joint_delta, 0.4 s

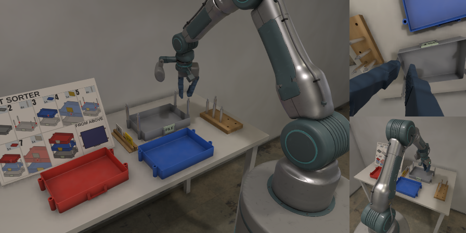R joints -15 32 97 -10 40 36, 634 129 962, 21 -6 -98, 25 97 0, 17. Torso joints 164. Camera -382 499 1465, 83 -27 -49, -31 -95 0

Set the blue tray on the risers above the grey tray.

R466552466579585747500
